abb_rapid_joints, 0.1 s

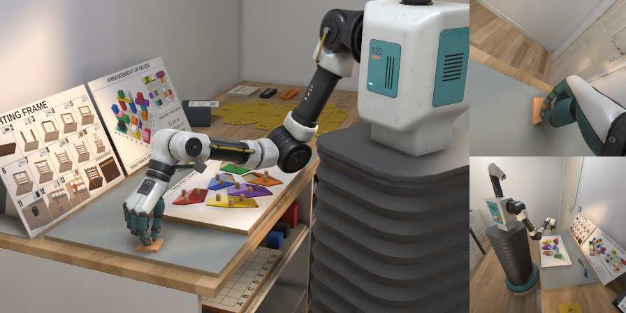R joints 8 20 100 33 -73 -21, 478 -292 896, 0 0 -100, 91 41 0, 3, tips 15 33 124, 16 58 126, 6 44 74, -10 40 66, -21 39 60. Torso joints 452. Base. Camera 997 894 1567, -50 -79 -34, -85 53 0
MoveAbsJ [8.0,19.9,100.4,33.1,-72.8,-20.6], vmax, fine, tool0;
g_MoveTo 2.8;
Set_thumb [15.0,33.3,124.1];
Set_index [15.7,58.3,125.6];
Set_middle [5.9,43.8,74.0];
Set_ring [-9.6,40.3,65.9];
Set_little [-21.5,39.2,59.5];
Set_torso [451.6];
Set_base [0.0,0.0,0.0];

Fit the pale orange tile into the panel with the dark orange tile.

g_MoveTo 0.0;
Set_thumb [15.7,39.8,122.6];
Set_index [16.8,50.7,123.0];
Set_middle [6.5,43.8,71.5];
Set_ring [-9.6,40.3,63.4];
Set_little [-21.0,39.2,57.1];
Set_base [0.1,0.0,0.0];
